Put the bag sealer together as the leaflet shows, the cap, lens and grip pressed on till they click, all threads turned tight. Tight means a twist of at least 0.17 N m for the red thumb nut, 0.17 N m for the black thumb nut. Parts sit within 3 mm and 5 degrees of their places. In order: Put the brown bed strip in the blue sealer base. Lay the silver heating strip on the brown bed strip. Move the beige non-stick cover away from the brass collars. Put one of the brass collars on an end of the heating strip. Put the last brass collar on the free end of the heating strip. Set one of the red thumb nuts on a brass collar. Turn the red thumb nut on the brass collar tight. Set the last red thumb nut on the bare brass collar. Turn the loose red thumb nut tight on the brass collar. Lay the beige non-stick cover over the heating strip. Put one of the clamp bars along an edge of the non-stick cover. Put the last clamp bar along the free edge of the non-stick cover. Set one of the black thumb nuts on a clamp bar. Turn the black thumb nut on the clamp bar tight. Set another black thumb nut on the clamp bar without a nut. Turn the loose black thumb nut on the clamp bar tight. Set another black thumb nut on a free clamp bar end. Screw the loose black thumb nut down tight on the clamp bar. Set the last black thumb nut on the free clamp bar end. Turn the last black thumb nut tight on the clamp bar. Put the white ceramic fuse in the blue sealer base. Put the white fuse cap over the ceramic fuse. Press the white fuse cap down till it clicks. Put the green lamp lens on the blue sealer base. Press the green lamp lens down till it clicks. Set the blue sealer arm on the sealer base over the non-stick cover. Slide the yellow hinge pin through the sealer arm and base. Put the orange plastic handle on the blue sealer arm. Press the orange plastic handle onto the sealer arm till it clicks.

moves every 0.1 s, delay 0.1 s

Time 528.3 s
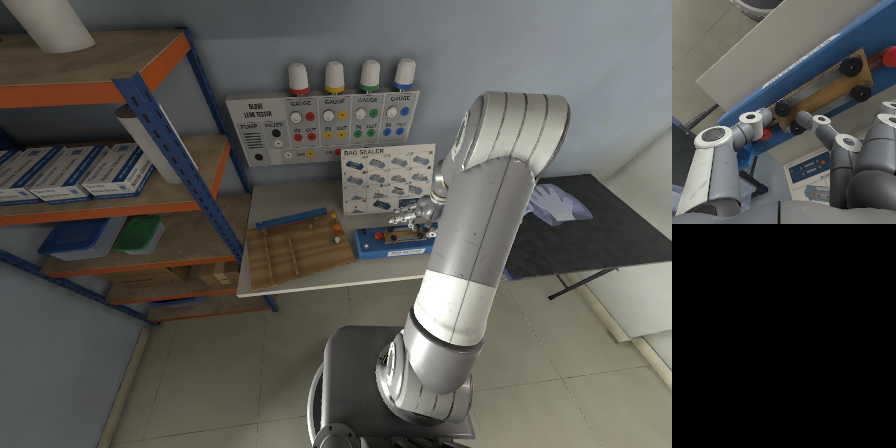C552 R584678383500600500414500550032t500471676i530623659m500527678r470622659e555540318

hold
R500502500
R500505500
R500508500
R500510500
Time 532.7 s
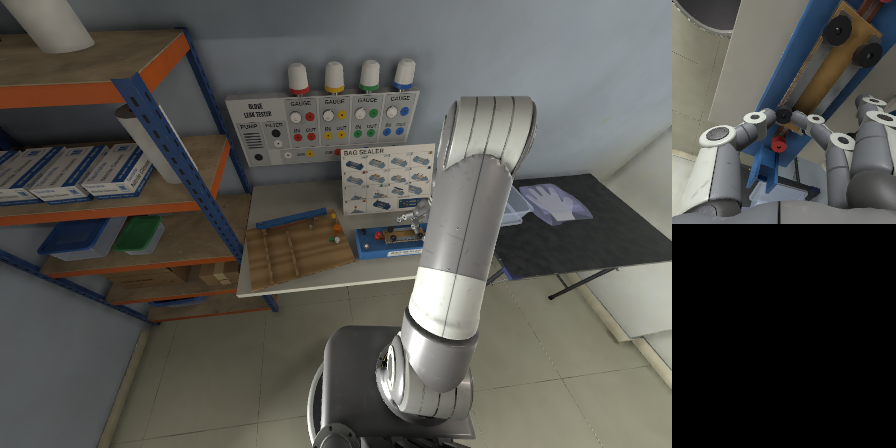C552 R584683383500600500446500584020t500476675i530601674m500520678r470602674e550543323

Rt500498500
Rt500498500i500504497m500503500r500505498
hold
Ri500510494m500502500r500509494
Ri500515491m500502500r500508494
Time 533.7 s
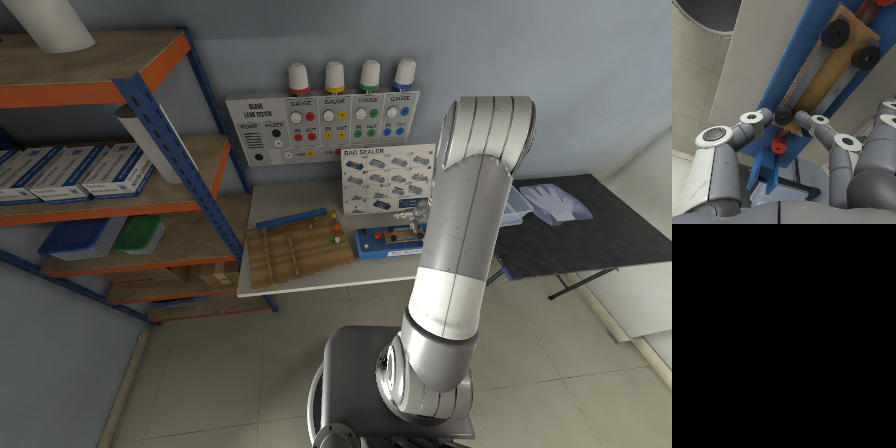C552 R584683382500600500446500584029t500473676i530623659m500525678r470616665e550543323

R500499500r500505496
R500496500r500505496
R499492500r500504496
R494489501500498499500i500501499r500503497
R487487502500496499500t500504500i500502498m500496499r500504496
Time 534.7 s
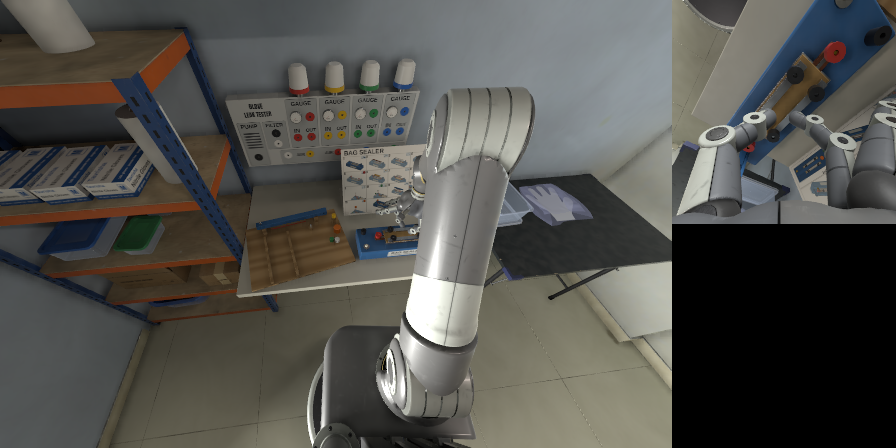C552 R563675387500600500426500567003t500482673i530620661m500508673r470623659e542538318

R448500511499482500500i500505496m500513505
R447501511500482500500
R447500511500481500500r500502498e481503504
R447500511500481501500e481504505
R448500512500482501500
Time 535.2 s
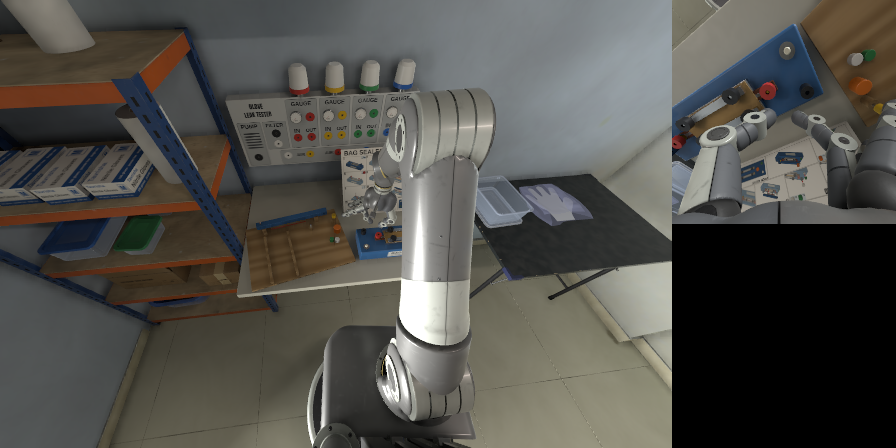C552 R533676393501600500407501536021t500477676i530625657m500521678r470623659e532540320

R449501511500482500500
R448500511501481500500
R447500511501481500500
R448500511500482501500
R449501511500482501500
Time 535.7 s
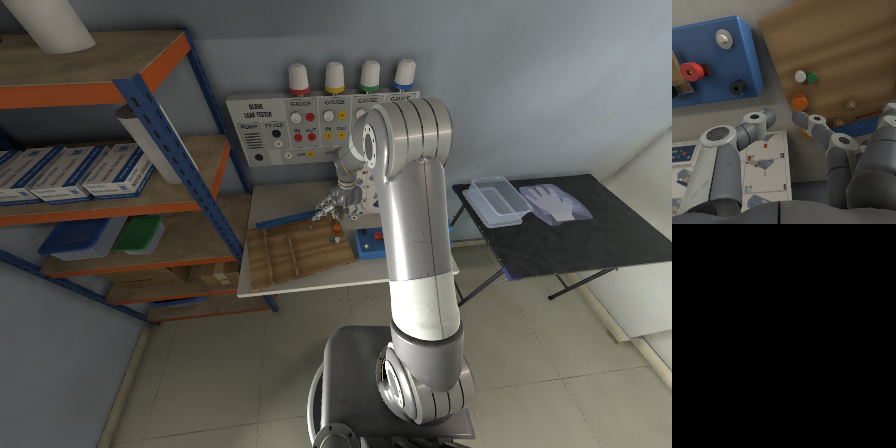C552 R504676399501600500400501501021t500477676i530625657m500521678r470623659e523545324

R449503511500481500500
R451509510500481500500
R455515510500482501500
R463519509501484501500
R471520507501487500500
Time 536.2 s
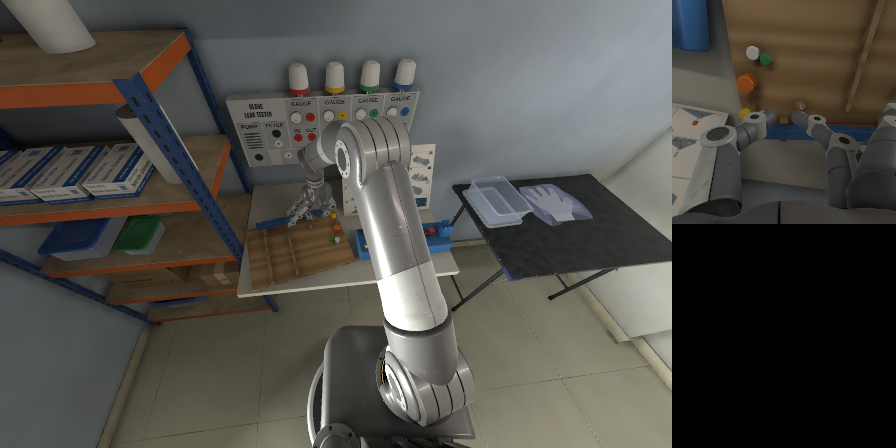C552 R478682404501600500406501466021t500477676i530625657m500521678r470623659e513556331

R479517504501490500500
R487512502501494501500
R495506501500497501500
hold
hold
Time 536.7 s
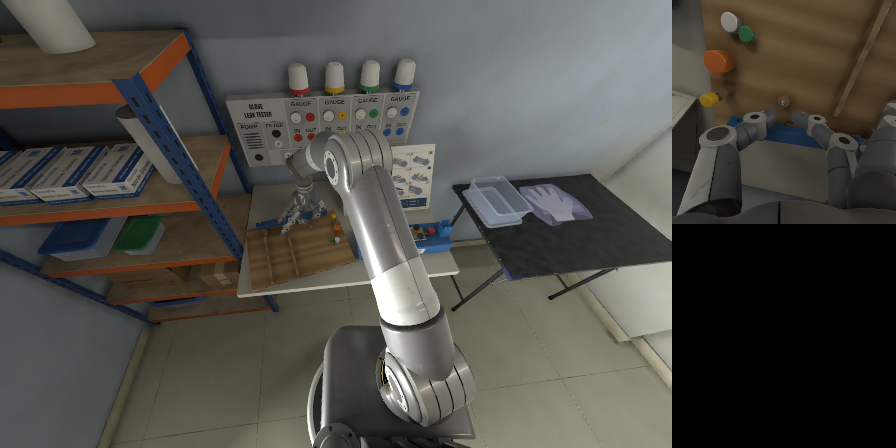C552 R472688406501600500410500456021t500477676i530625657m500521678r470623659e510562335

hold
R501503500
R501507500
R500512499e495505501
R500515499
R500515500501500501500
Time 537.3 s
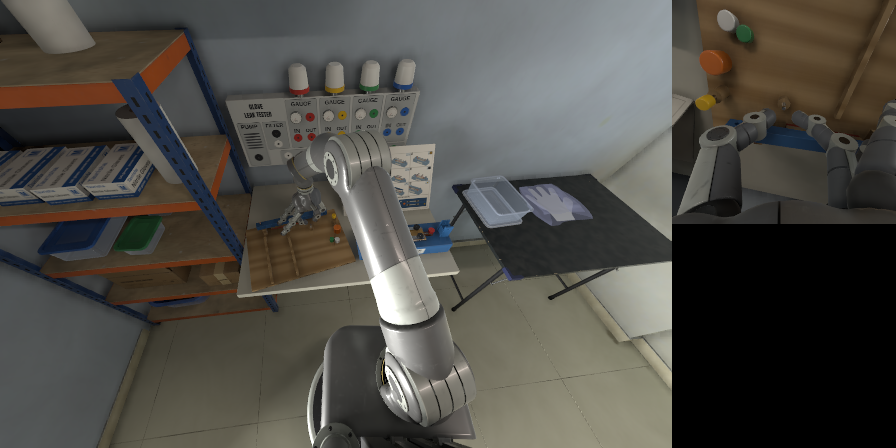C552 R472692405501600500410500456021t500477676i530625657m500521678r470623659e508564336

R500513500
R501509500
R500505500
R500502500
hold
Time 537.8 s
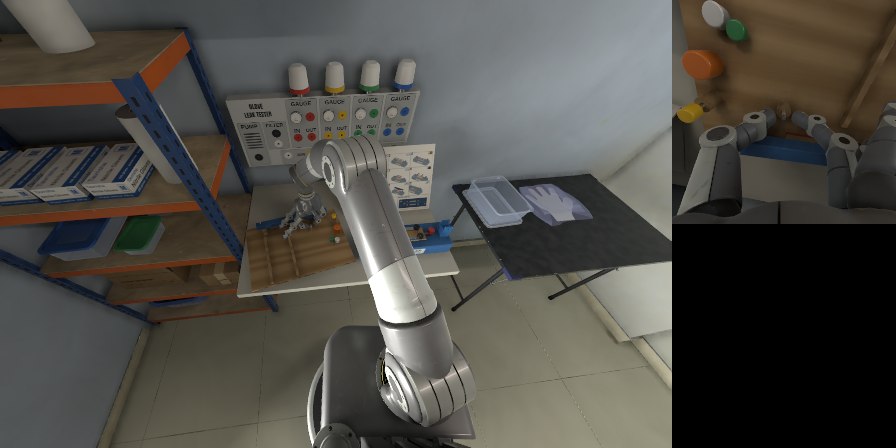C552 R472697405500600500410500456021t500477676i530625657m500521678r470623659e508566337

hold
Rt500504500m500496500r500502498
Rt500505500m500495500
Rm500495500
Rt500505500m500495500
Rt500505500m500495500
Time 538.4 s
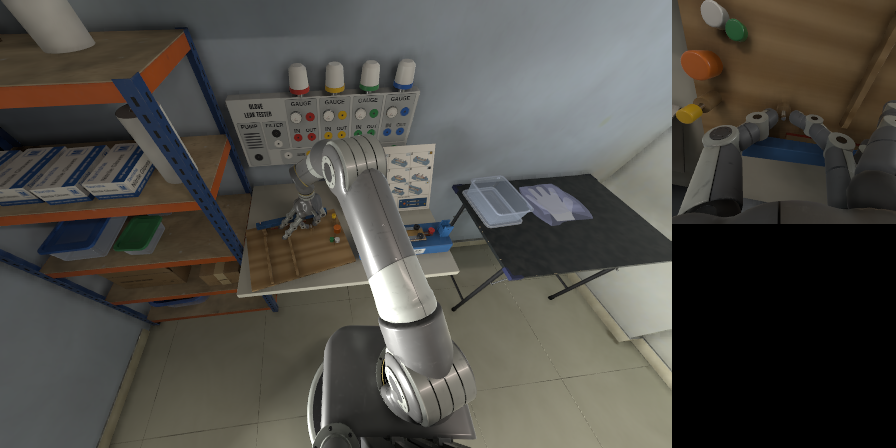C552 R472697405500600501410500456012t500481676i530625657m500517678r470622659e508566337

Rm500495500
Rt500505500m500494500
Rt500505500m500494500
Rt500501499m500497498
Rt500503498i500496503m500493496r500500499
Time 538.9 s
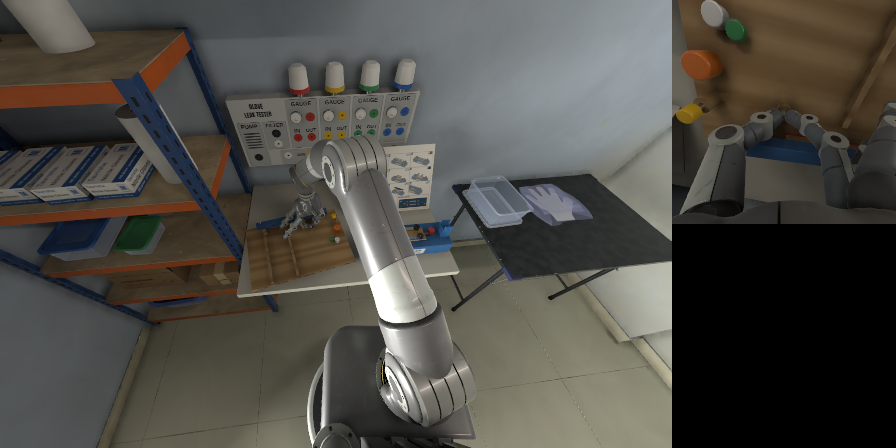C552 R472697405500600501410500456002t500486676i530625657m500512679r470622659e508566337

Rt500505497i500493506m500490495r500495504
Ri500493506m500491496r500492506
Ri500492506r500493505
Ri500492506r500496503
Ri500492506r500499500
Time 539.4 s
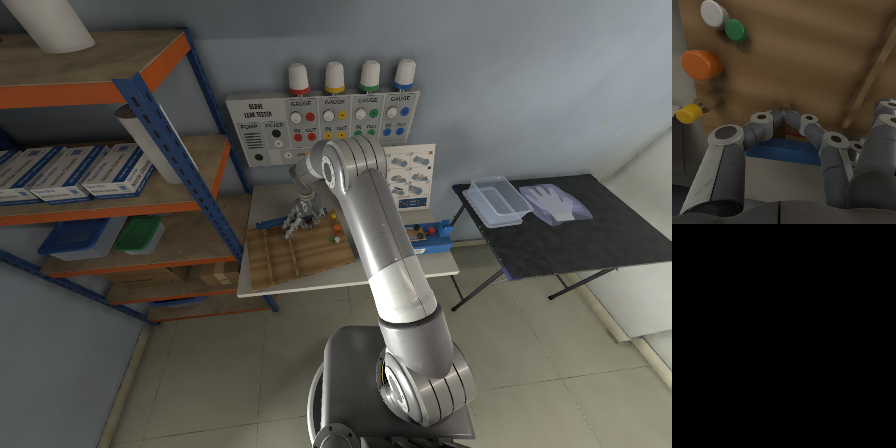C552 R472697405500600501410500456001t500486675i530615665m500511678r470608670e508566337

Ri500492505r500501499
Ri500492505r500501499
R500499500i500492504
R500496500i500492504
R500491500i500493504
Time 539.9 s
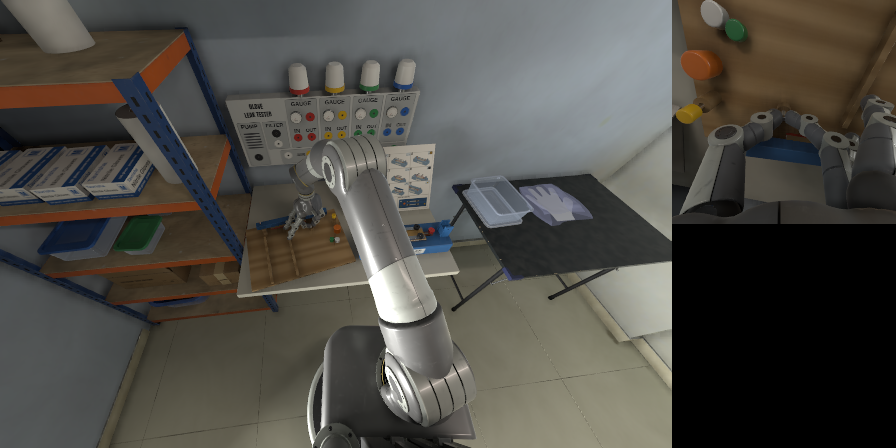C552 R472697405500600501410500456001t500486675i530603672m500511678r470603673e509566337

R500484500i500493503
R502478499500502500500
R507472497499506500500
R514467496499511500500
R522463494500517501500
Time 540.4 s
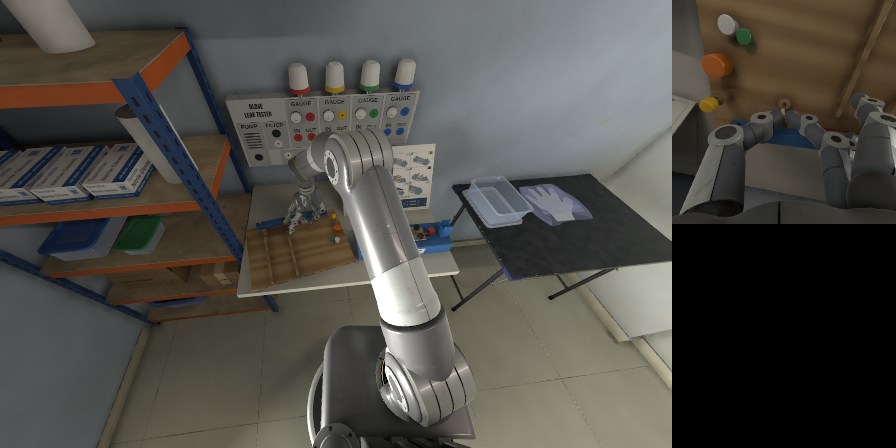C552 R474685405499600500407500462001t500486675i530595676m500511678r470603673e512557332

R529463492500523502500
R535467489499527502500
R540473488499529502500
R545481487499530501500
R548489486499530501500
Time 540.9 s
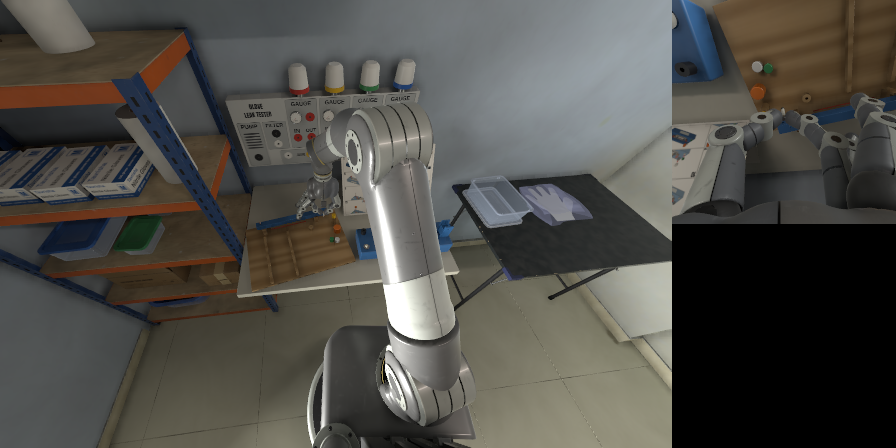C552 R493667399496600502401496510001t500486675i530595676m500511678r470603673e521542319

R550496486500530502500
R552500485500529502500e513486483
R549503485500527501500
R542507487501525501500
R533512491501520500500
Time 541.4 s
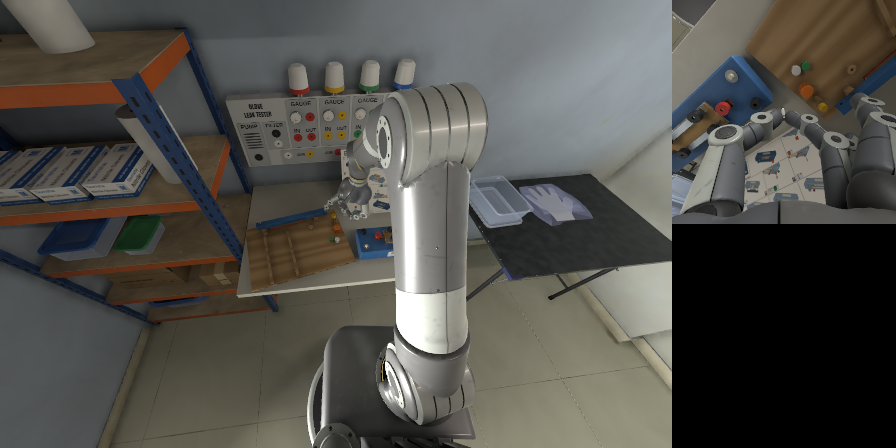C552 R520667392494600505422492562001t500486675i530595676m500511678r470603673e529535311

R523514493500514500500
R512512496500508500500
R504509499
R500505500
hold
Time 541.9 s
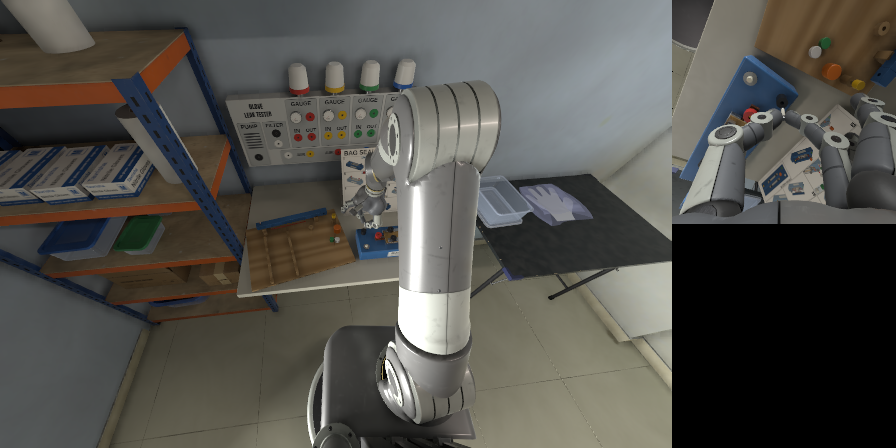C552 R529673389495600507435491575001t500486675i530595676m500511678r470603673e530536313

R500500500500500500500
hold
hold
R500502501
R500505501
R500509501499500500500
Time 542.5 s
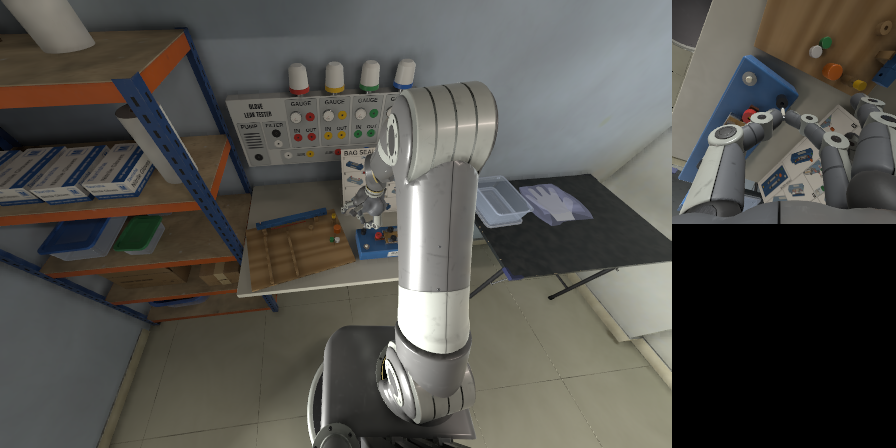C552 R529674389495600507435491575001t500486675i530595676m500511678r470603673e530536314

R501511502
R501510502
R501507500
R500507499
R500507500
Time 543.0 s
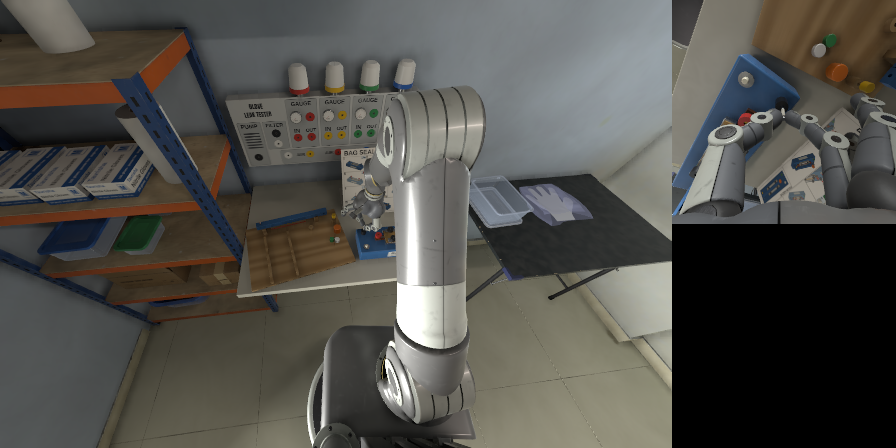C552 R529679390495600506435492575001t500486675i530595676m500511678r470603673e530539317

R500507500
R500507500
R500506500
R500504500
hold
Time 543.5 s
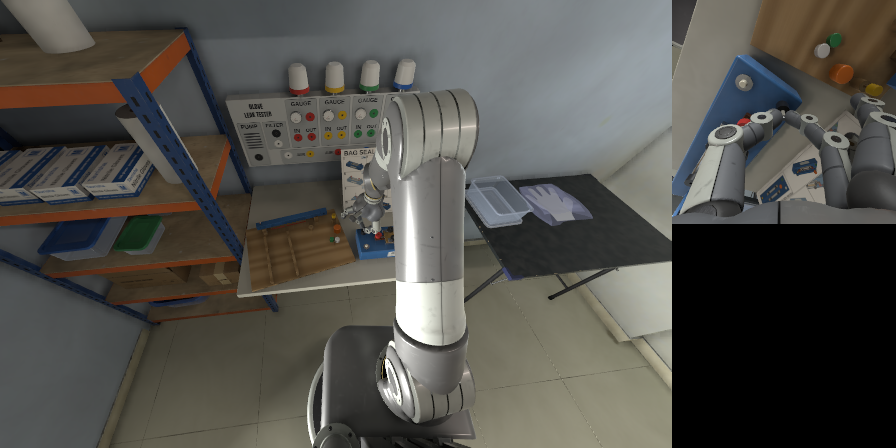C552 R529682390495600506435492576001t500486675i530595676m500511678r470603673e530540319

hold
Rt500504499m500494498r500504498
Rt500501499m500498499r500501499
Rt500499500m500501500r500499500
Rt500498500m500502500r500499501
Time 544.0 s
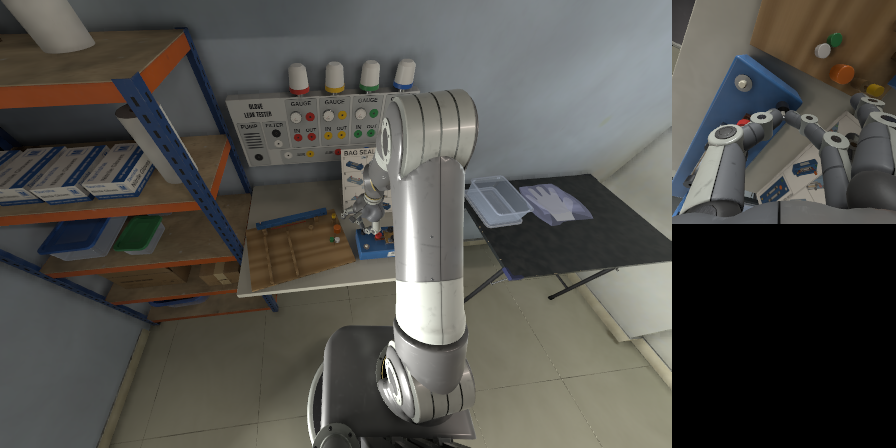C552 R529683390495600506435492575003t500485675i530595676m500511678r470604673e530540319

Rt500497500m500503500r500496502
Rt500495500m500504500
Rt500491500i500514493m500509500r500511493
Rt500493500i500517491r500516489
Ri500520488r500514490
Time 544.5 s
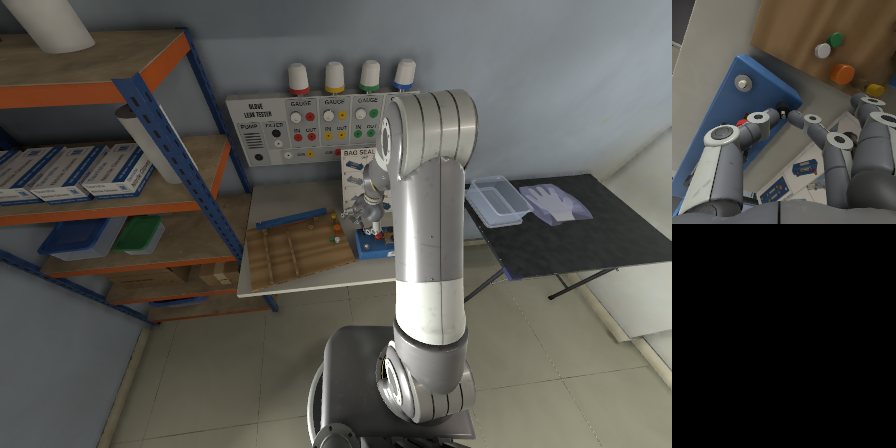C552 R529683390495600506435492575016t500479675i530602673m500518678r470607671e530540319

Ri500516489r500511492
Ri500513490r500510492
hold
Rr500504496
Ri500502498r500502498
